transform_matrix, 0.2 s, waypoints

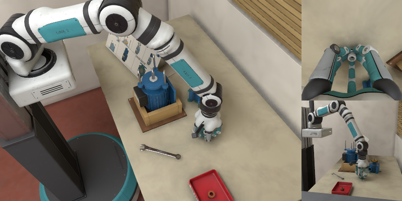R 580 -311 16, 0 0 -100, 38 93 0, 19, tips 0 -18 146, 17 -5 147, 10 14 146, -10 14 146, -16 -6 147. Base. Camera 230 -786 973, 17 60 -78, 93 -37 -8
matrix: -0.925 0.379 0.004 0.580 0.379 0.925 0.000 -0.311 -0.004 0.002 -1.000 0.016; gripper: 0.019; thumb: 0.000 -0.018 0.146; index: 0.017 -0.005 0.147; middle: 0.010 0.014 0.146; ring: -0.010 0.014 0.146; little: -0.016 -0.006 0.147
base: 0.000 0.000 0.000

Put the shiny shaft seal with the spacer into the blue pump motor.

matrix: -0.923 0.385 0.002 0.578 0.385 0.923 0.005 -0.309 0.000 0.005 -1.000 0.037; gripper: 0.004; thumb: 0.000 -0.005 0.140; index: -0.002 0.000 0.136; middle: 0.000 0.000 0.136; ring: 0.001 -0.002 0.136; little: 0.002 0.001 0.136
